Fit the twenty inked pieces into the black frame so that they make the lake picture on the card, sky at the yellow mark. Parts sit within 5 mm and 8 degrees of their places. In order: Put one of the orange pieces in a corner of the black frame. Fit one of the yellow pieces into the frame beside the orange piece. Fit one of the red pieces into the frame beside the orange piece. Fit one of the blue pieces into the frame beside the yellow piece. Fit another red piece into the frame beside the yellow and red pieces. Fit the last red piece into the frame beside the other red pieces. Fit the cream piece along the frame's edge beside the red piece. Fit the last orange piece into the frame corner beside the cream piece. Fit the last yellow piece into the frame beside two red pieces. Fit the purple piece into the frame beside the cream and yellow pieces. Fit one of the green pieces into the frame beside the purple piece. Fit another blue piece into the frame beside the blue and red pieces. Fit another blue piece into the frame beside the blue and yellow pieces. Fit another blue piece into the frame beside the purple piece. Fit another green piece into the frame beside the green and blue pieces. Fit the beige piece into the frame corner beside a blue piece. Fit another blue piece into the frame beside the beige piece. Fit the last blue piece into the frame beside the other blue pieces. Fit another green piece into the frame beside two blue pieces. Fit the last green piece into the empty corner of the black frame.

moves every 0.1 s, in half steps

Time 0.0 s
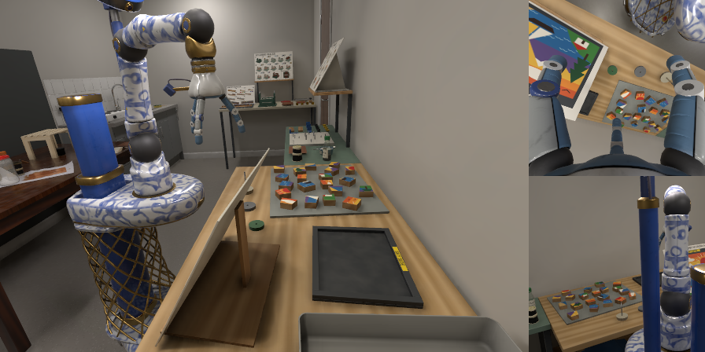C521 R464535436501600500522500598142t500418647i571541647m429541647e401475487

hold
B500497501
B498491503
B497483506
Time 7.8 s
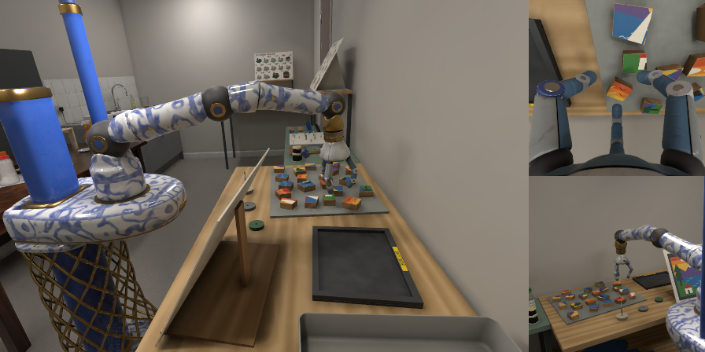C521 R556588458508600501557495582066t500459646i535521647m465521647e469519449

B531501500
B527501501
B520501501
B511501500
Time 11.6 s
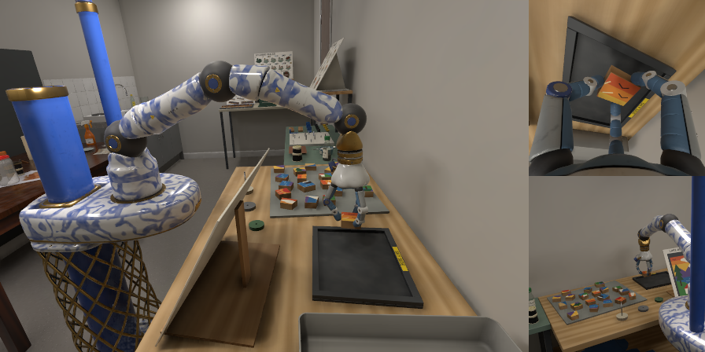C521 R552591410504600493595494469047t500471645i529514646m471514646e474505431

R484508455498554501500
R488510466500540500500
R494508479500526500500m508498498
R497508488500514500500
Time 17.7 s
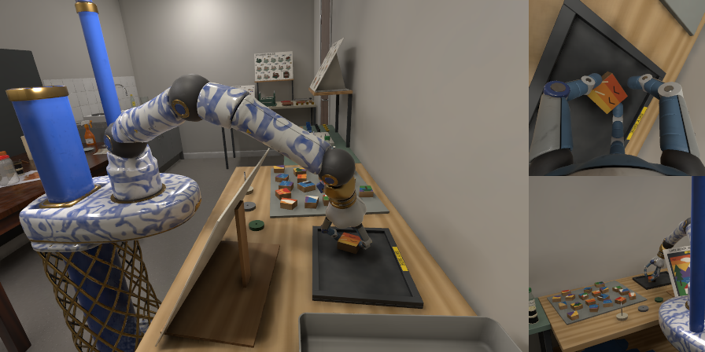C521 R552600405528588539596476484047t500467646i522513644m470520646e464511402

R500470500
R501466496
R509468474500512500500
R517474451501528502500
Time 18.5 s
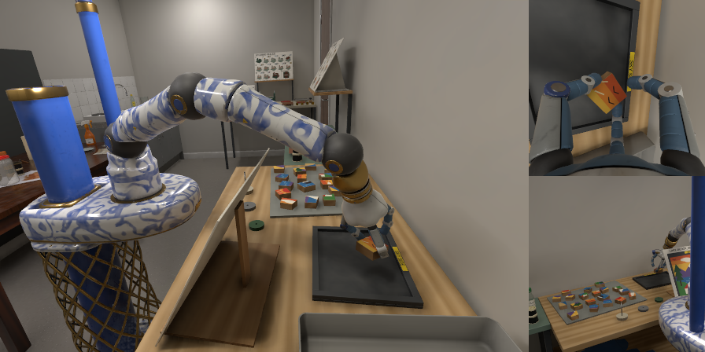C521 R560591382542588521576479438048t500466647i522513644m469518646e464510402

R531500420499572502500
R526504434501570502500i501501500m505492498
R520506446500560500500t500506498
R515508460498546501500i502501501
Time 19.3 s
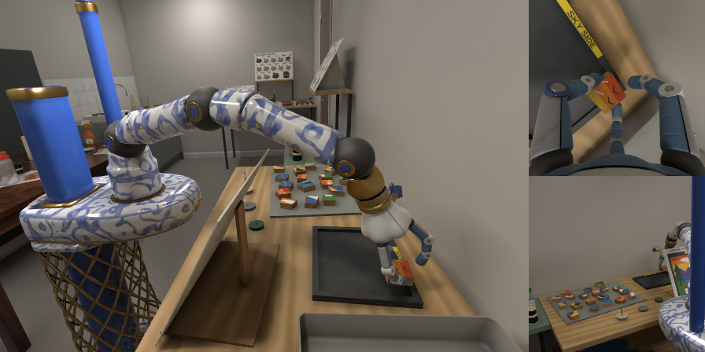C521 R567593365546589495529480407048t500467646i523513644m468518647e470518408

hold
hold
R496508501496496495500
R493518504493492492500
R493524504494494495500t500506499i501500501m506492498
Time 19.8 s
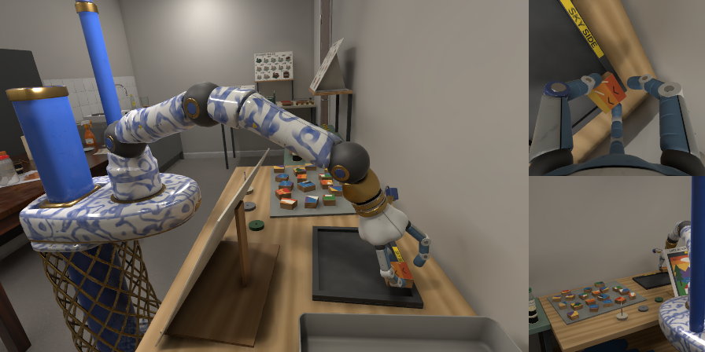C521 R566595366549587494531476408048t500467646i522513644m468518647e469515407

R499526502
R501522502496500501500
R502516499492500500500i501501500
R503510497t500505498i502501500m505494498
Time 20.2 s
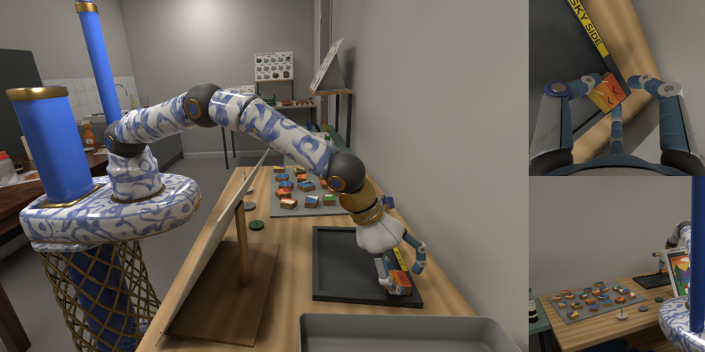C521 R566600366549587491532473409049t500467647i523513645m468518647e469516408

R506508492t500504499m503496499
Rt500501500i500500501m501498500
R503498497t500499500i499499500m499500500
Rt500499500i500500499m499501500
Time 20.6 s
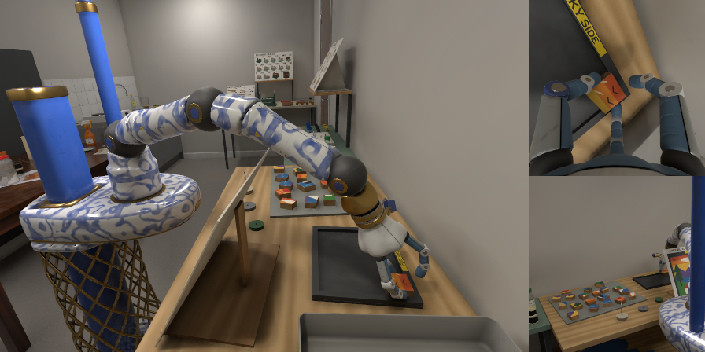C521 R567600365549587491532472410051t500465647i524514645m467518647e470518408

Rt500499500i501501500m499501500
Rt500498500i503502500m498501500
Rt500494500i507504501m495503500
Rt500493500i511506501m494504500
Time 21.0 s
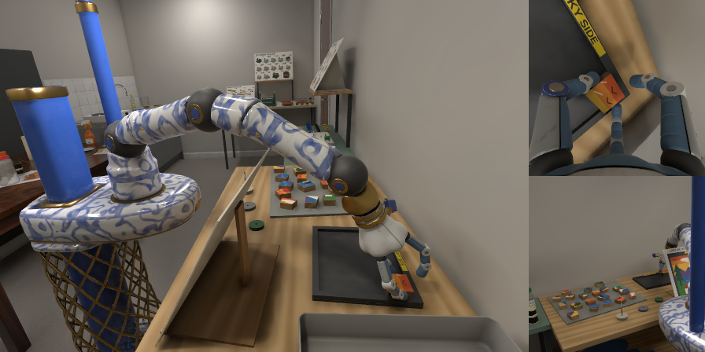C521 R567600365549587491532472410057t500462647i527515645m465520647e470518408

Rm494504499
Ri507504501m495503500
Rm495502500
R500494500
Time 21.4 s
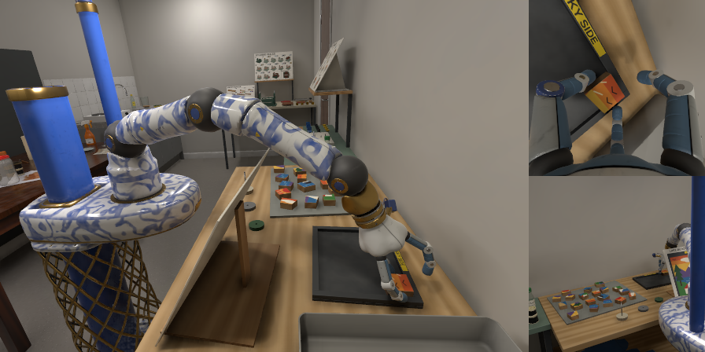C521 R567600365549587490532472410071t500457647i536521646m461523646e470518408

R501486502
R500474508m500499500
R500464521t500503500i498499500m502499500
R500468544501504504500t500506500i496498500m508496500
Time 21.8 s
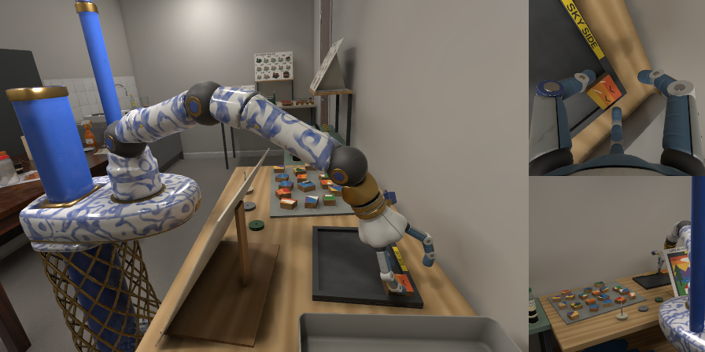C521 R567595367549587491532472410072t500458647i536521646m459524647e470514409

R503474568505512509500t500502499i499500500m506497500
R504480591508518514500t500505499i495497499m505497499
R503484603509522516500t500502500i498499500m501499500
R503486610511526517500t500501500i500499500m501499500
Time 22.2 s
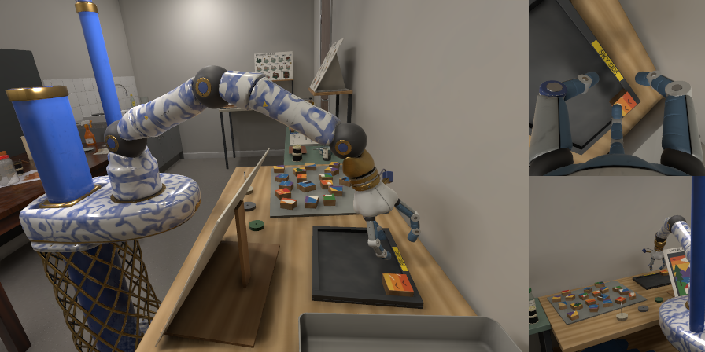C521 R568591386540591490522479405061t500463646i532519646m465520646e473507423

R505488615514526519500t500503499i496497499m506497499
R505490617514526519500t500499500i500500501m502499500
R505492615515528516500t500501500i498499500m501499500
R505496615517528516500t500499501i501501501m500500501
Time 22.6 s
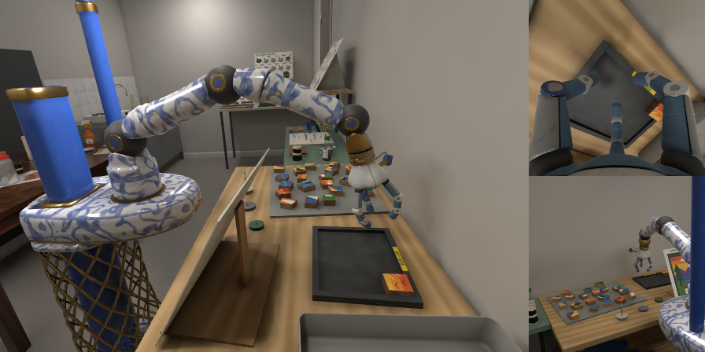C521 R569588412527596493504492400058t500463646i532518647m467519646e477507438

R505498615517526516500
R505500615519526513500t500499500
R502500614518528511500
R504502612520528511500
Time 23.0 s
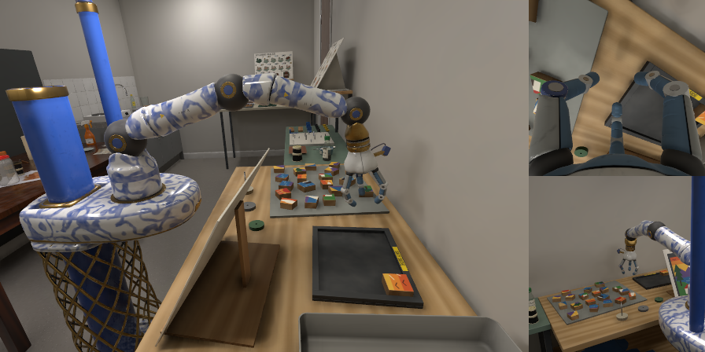C521 R569588438516599502483505402058t500463647i532518647m468519647e480513447

R505506607522526510500
R502508591521526508500
R502510577521526506500
R501512560518522505500
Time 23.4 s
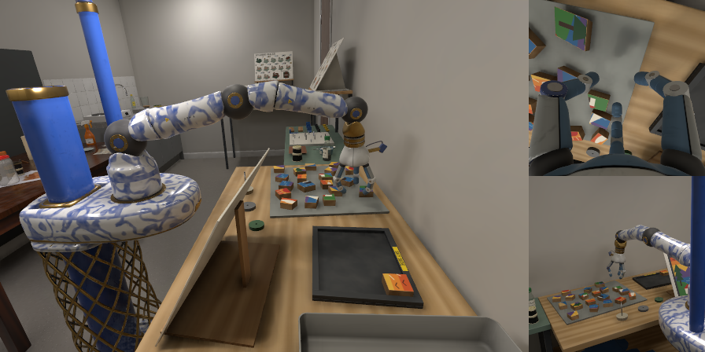C521 R570590459512598515462518409058t500463646i532518647m468519647e482520452

R503514545516518504500
R500514527511510501500
R500510513504504501500
R501506504502502499500
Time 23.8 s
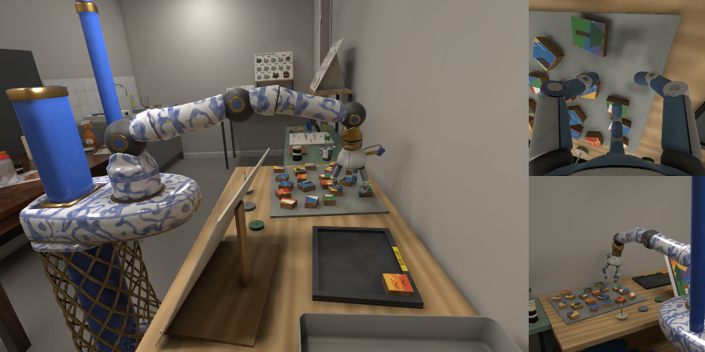C521 R570593467511597521454524415058t500463646i532518647m468519647e482523453

hold
hold
hold
hold
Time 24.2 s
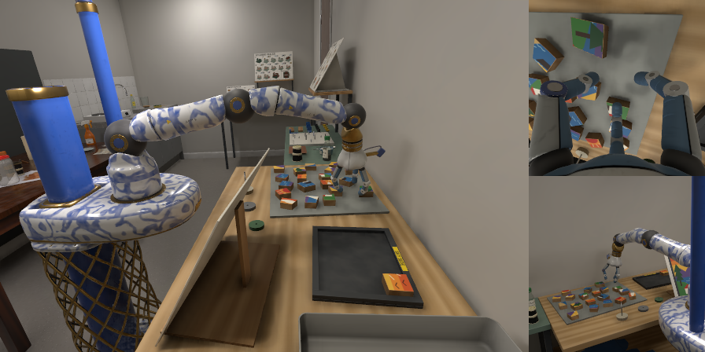C521 R570594467512597522454525415058t500463646i532518647m468519647e482522453

B500504500
B500510500
B500516500
B500523501
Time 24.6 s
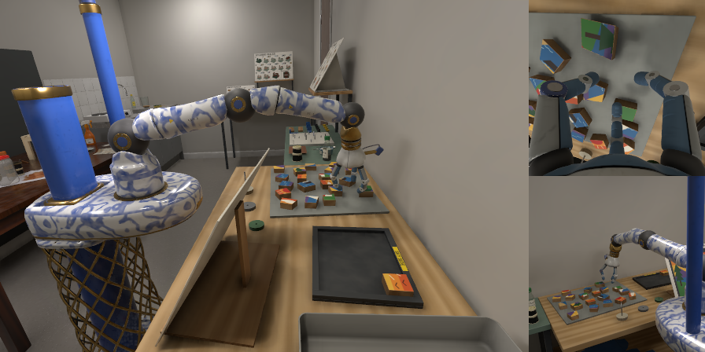C521 R571593472512597522454525415058t500463646i532518647m468519647e483522458

B500530501
B501535500
B501540500
B500544500
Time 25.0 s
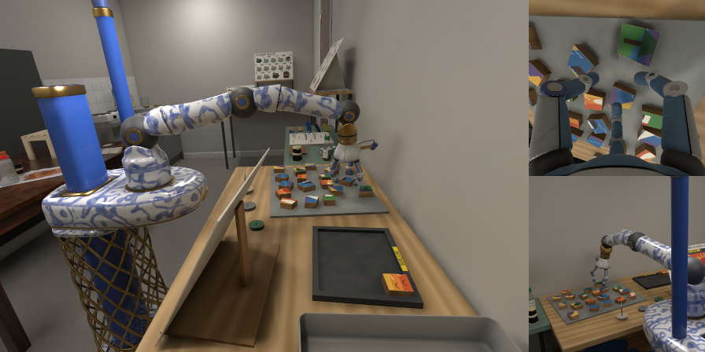C521 R572594489512597522454525415058t500463646i532518647m468519647e484522473

B500548501
B500551501
B500553500
B500554501
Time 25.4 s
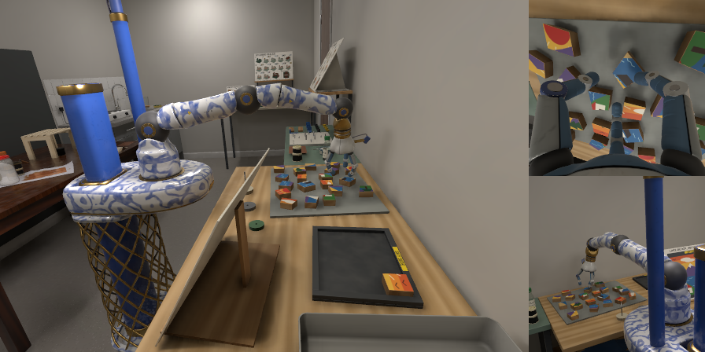C521 R574593512512597522454525415058t500463646i532518647m468519647e486522495

B500554501
B501553501
B501551501
B500548500
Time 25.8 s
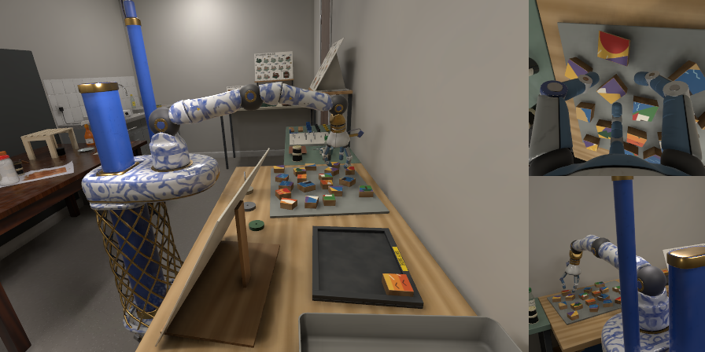C521 R576594536512597522454525414058t500463646i532518647m468519647e488522519

B500544500
B500539501
B500535501
B500529500
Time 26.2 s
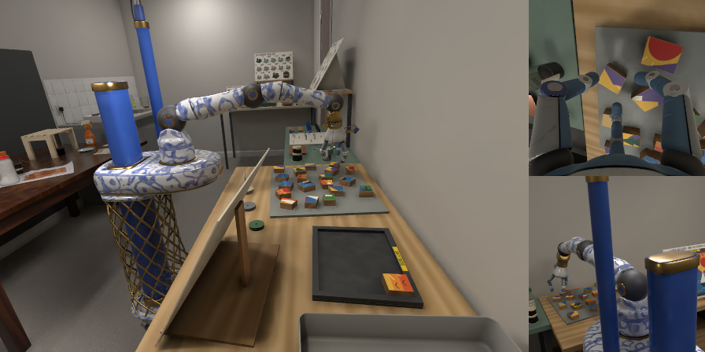C521 R577594553512597522455525414058t500463646i532518647m468519647e489522537

B500523500
B500516500
B500509500
hold
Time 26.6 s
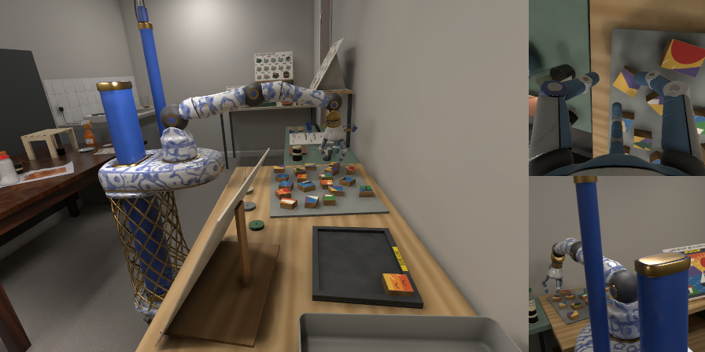C521 R578594559512597522455525414058t500463646i532518647m468519647e490522545

hold
R504510499
R506522498
R506530498
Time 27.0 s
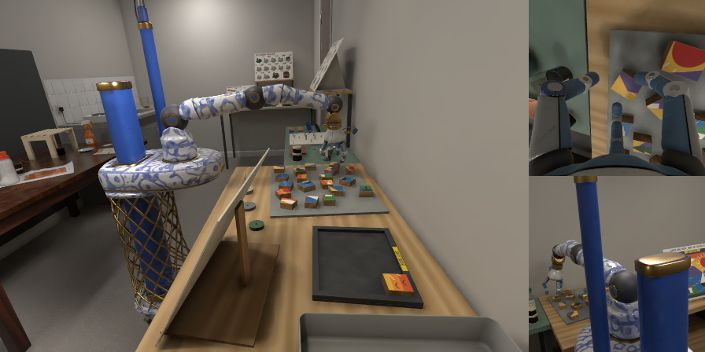C521 R578597558511597522455525414058t500463646i532518647m468519647e490526544

R502530499t500502500i497498500m503498500
R500524500t500508500i495497500m508496500
R500516500t500510500m505497500
Rt500505500i495497500m505497500
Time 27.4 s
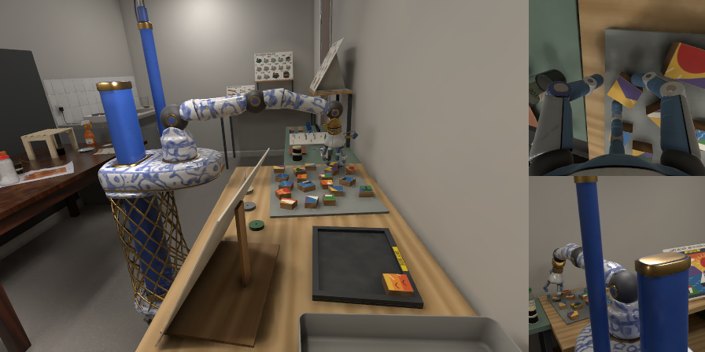C521 R579602558511597522455525414046t500471646i528516647m473516647e491529544

Ri498499500m501499500
Rt500501499i495497498m505497498
Rt500505498i492496497m509495497
Ri492496497
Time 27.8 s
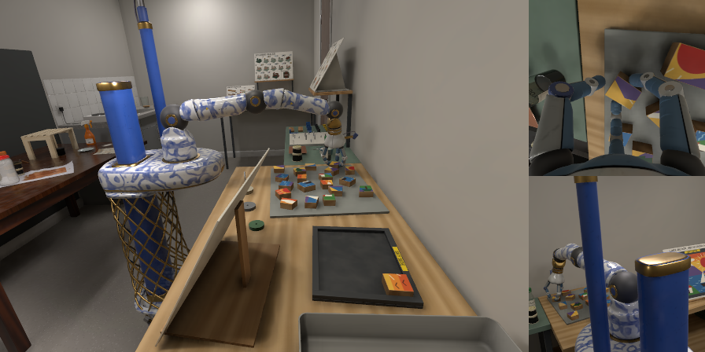C521 R579602558512597522455525414040t500474645i526513646m475513646e491529544

Rt500505499i491496497m509496497
hold
Rt500501500
hold
hold
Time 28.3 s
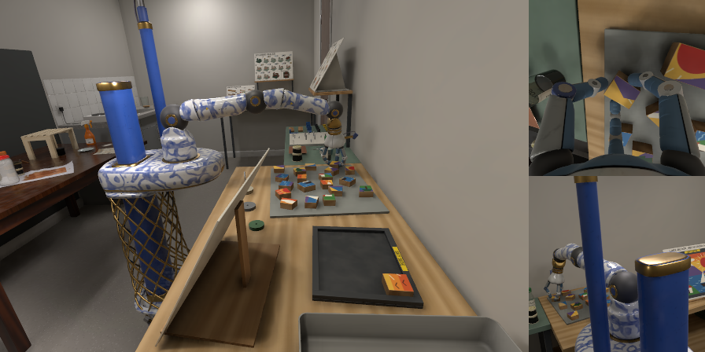C521 R579601558512597522455525414037t500477645i526512646m475511646e491529544

R500492500
R500480500
R498470501
R496466499500496500500
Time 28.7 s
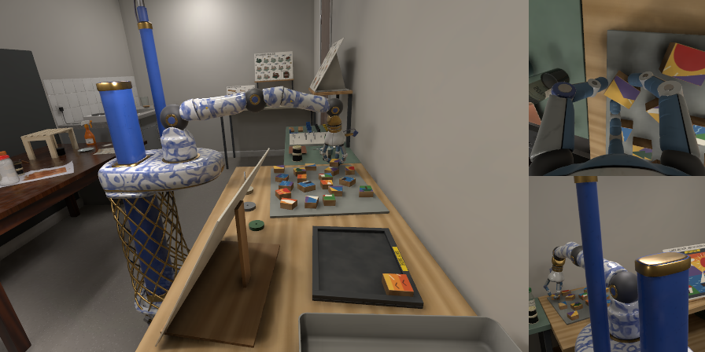C521 R579598558512597522455525414037t500477645i526512646m475511646e491527544

R494474500500486500500
R487488498500474500500
R479492492500460500500
R472488483500448500500
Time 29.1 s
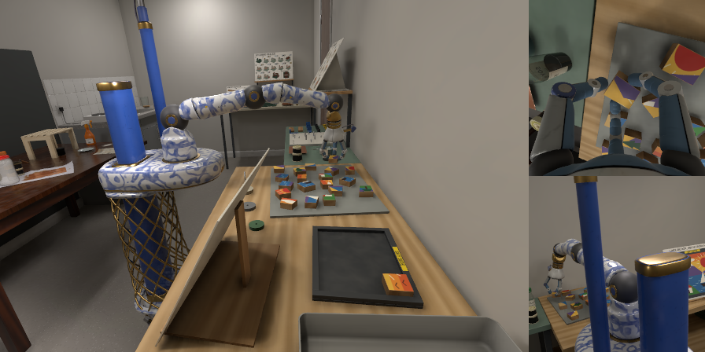C521 R576594558508597523472525407037t500477645i526511646m475511646e490524543

R468492474501440502500
R466496470501436502500
R466496468501436502500
R464494469500436500500
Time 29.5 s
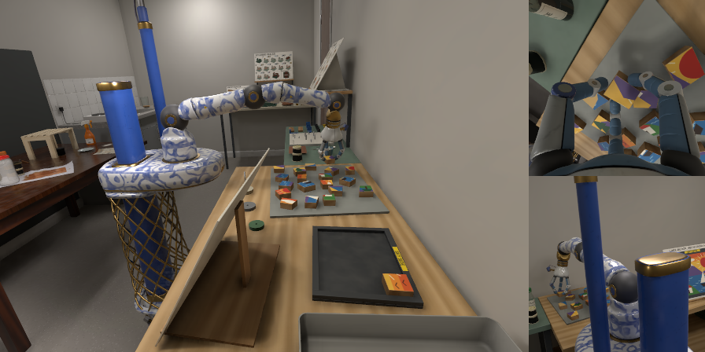C521 R568593551496597524518524405037t500477645i526511646m475511646e490524539

R466496468500436500500
R468494468499438502500
R472496468499438502500
R476496467500436500500
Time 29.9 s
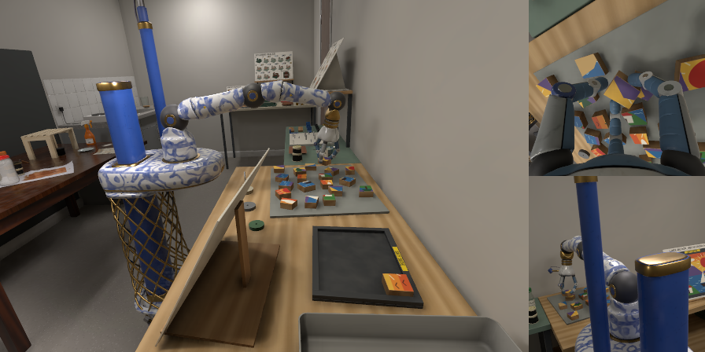C521 R561592544485597518561524424037t500477645i526511646m475511646e490522537

R478496467500436500500
R480496468498436501500
R487498468498436501500
R491498467500436500500
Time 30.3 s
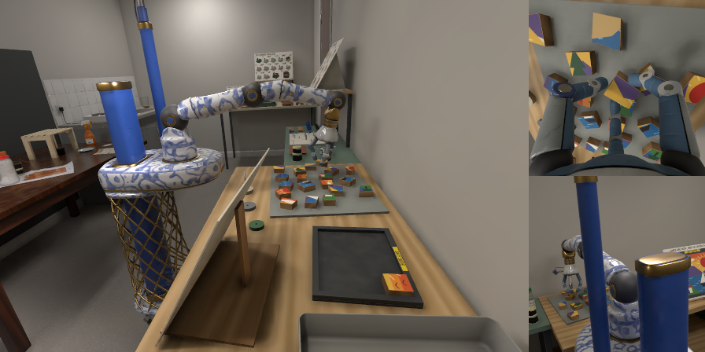C521 R557591536479597508590523463037t500477645i526511646m475511646e490522536

R494500466500436500500
R497500468498436501500
R501500468498436499500
R507498467499436498500
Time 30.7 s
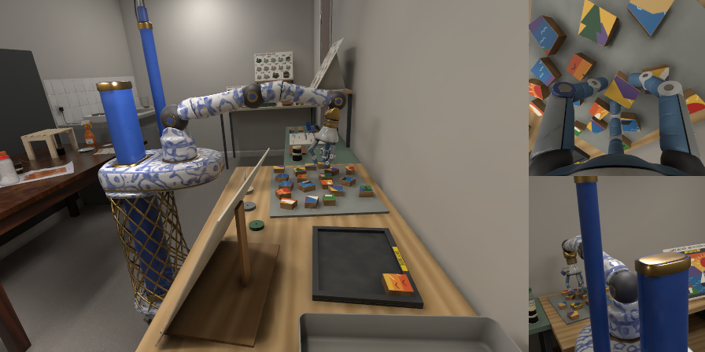C521 R557591528478597496597522510037t500477645i526511646m475511646e490522535

R511498466500438500500
R515502466500438500500
R517502466499436498500
R519502465499436498500
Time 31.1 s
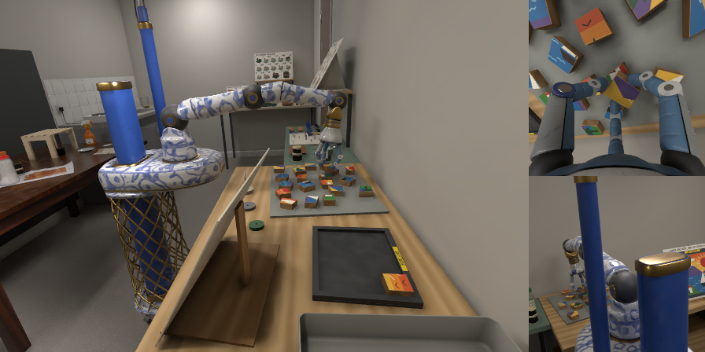C521 R560592520483598486581522555037t500477645i526511646m475511646e490523534

R522502467499436498500
R522506467499436498500
R509504473499436498500
R498504478501438498500
